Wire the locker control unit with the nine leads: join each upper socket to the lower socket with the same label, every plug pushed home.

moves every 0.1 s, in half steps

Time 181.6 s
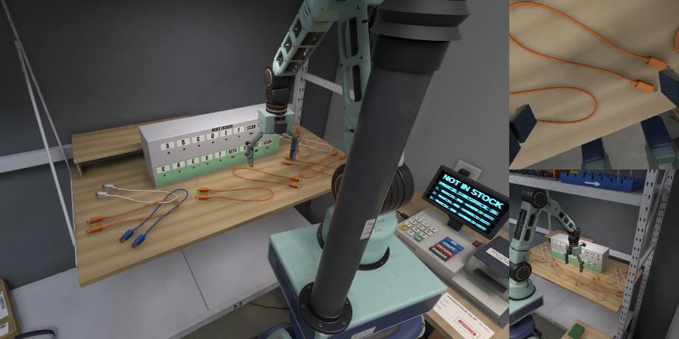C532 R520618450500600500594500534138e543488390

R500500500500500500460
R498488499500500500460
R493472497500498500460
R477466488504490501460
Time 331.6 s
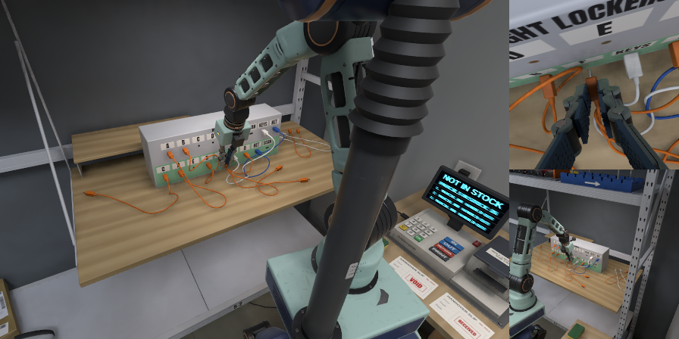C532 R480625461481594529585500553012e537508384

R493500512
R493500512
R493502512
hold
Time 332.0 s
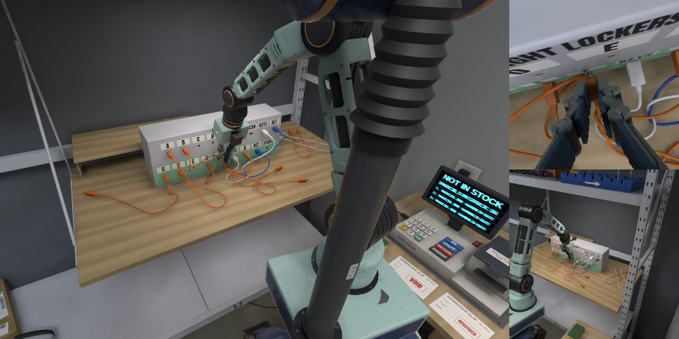C532 R479625463481594529584500554012e536509386

hold
hold
R496502511
R492502514
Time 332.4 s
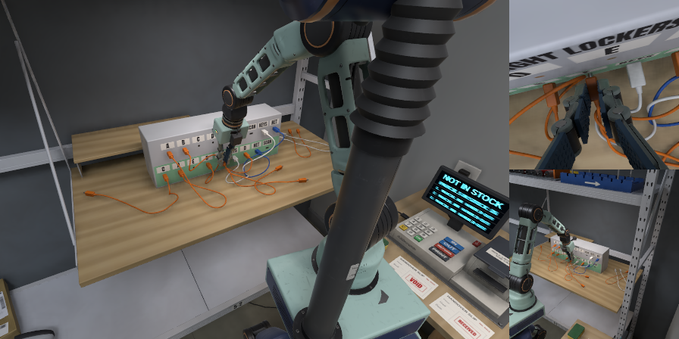C532 R479625463481594529584500554012e536509386

R491502518
R490502520
hold
hold
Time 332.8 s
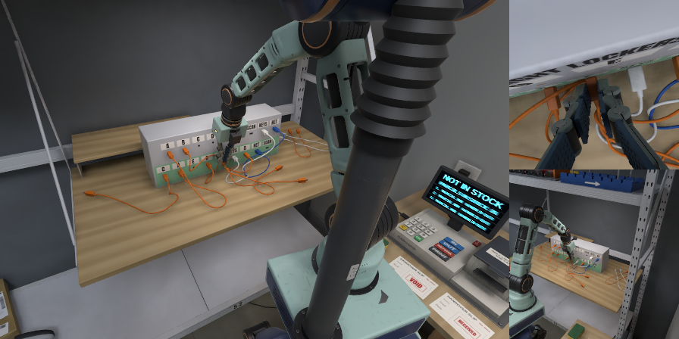C532 R478625464482594528584500554012e535509387

R499502504
R504502495
hold
R506502496
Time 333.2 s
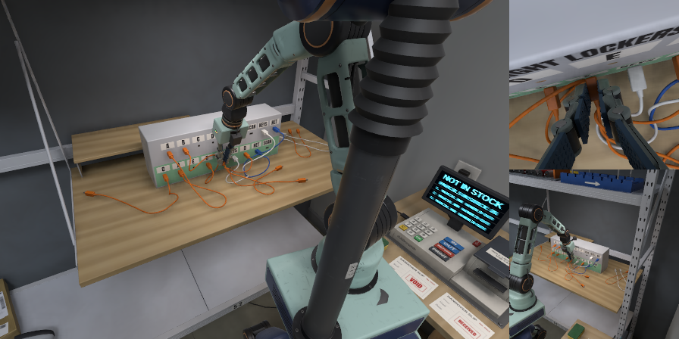C532 R478625464480593530584500554012e536509386

hold
hold
R504502495498502499518
hold
hold
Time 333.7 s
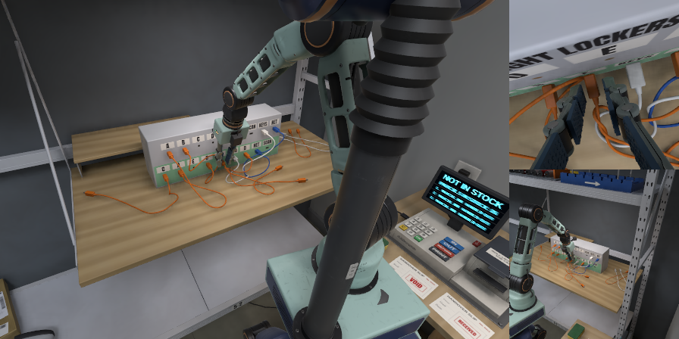C532 R479625463481593530585501553030e536509386

hold
hold
hold
R506492496
R513476488
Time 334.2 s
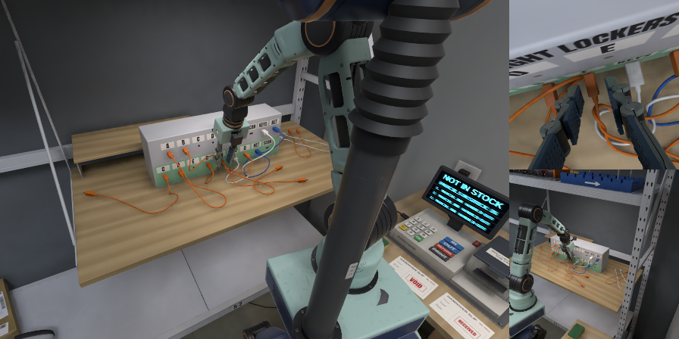C532 R480624463481594530585500553030e536508385

R526462483501508498500
R542458480497524497500
R553460487494538493500
R560466496492548488500
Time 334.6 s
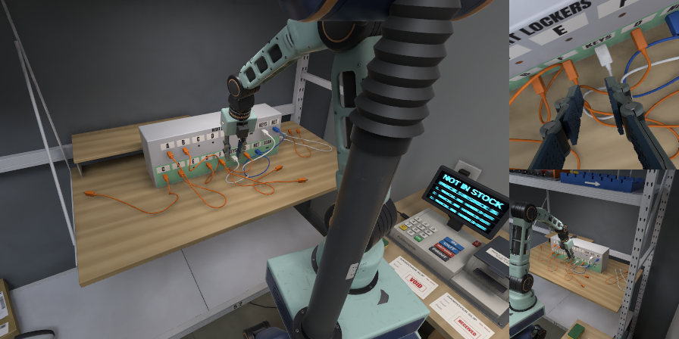C532 R489615459490595530594499535030e541505377

R565474505490554483500
R565484511490556481500
R568492514492556482500
R572498518499556482500
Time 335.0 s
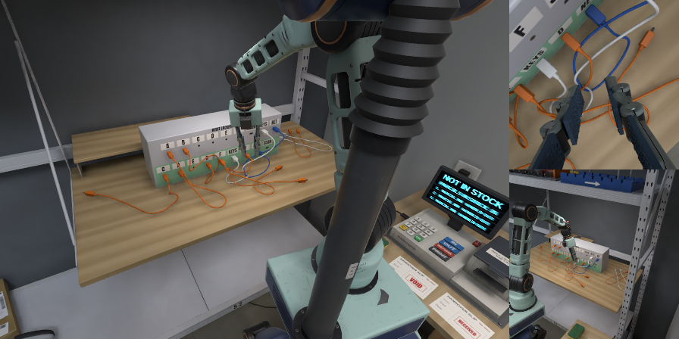C532 R504612461513596523599488495030e539506378

R578504525511552489500
R585516530526546500500
R584522532534536507500
R571528528532522511500
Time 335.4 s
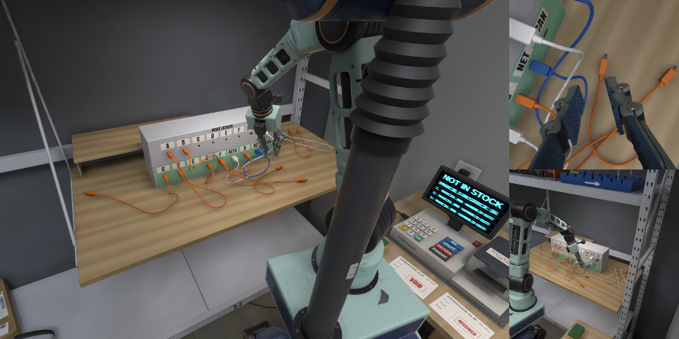C532 R520615466522592533593491464030e540505377

R549532522524510510500
R532532513512502507500
R515524506506500502500
hold
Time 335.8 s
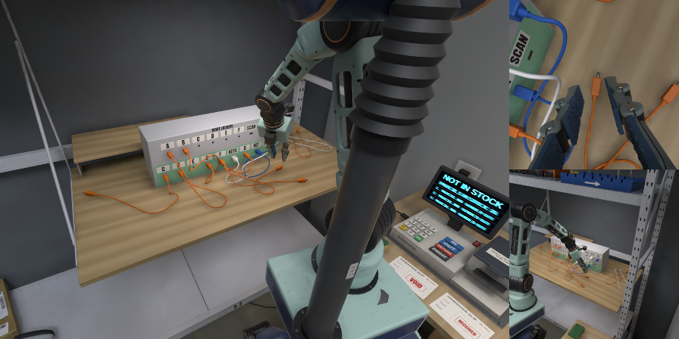C532 R528622469519588543591500459030e542505376

R500502500
hold
hold
R501522507500502500500e478506511
R503542514
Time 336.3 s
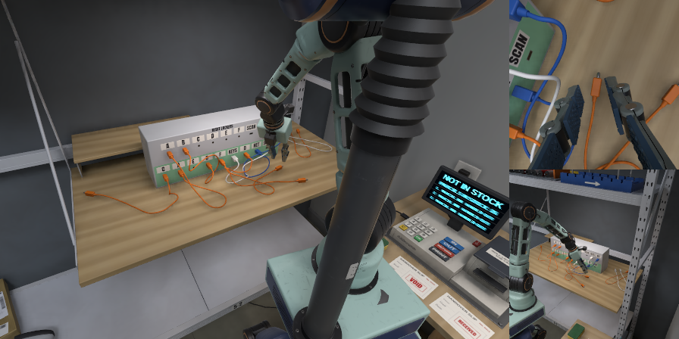C532 R528623470519588543591500458030e540505377

R501550513500502500500
R502546505
R502536501
R501524498
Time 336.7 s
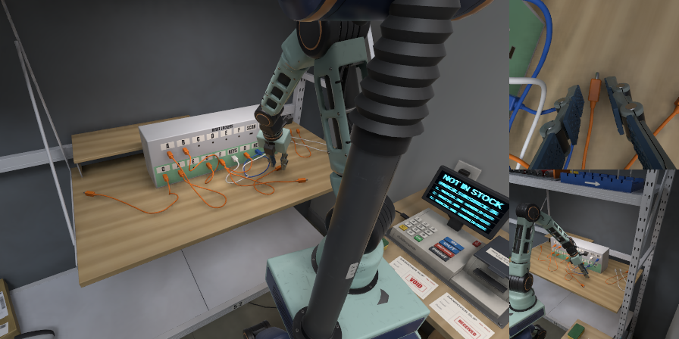C532 R528632472520588542590500457030e533508383

R501516498
R498510499
hold
hold
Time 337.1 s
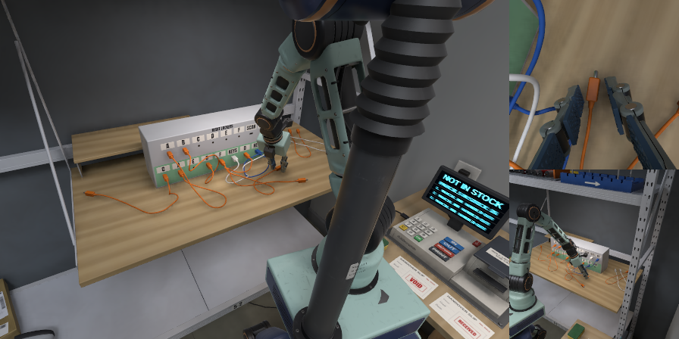C532 R528635471520588542590500457030e532509384

R499504502499500502490
R499504502499500502490
R497504501500500500490
R497504501500500500480
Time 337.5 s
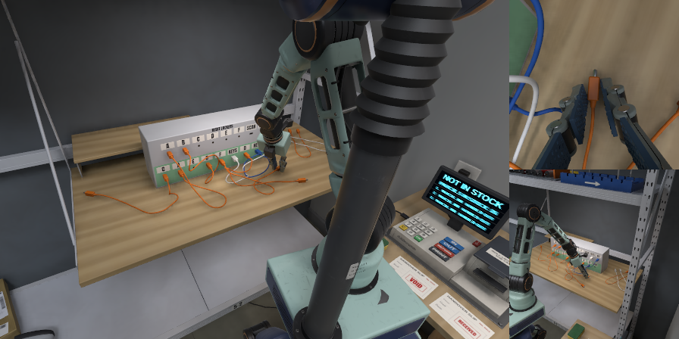C532 R529635471520588542590500457020e532509384

hold
hold
hold
hold
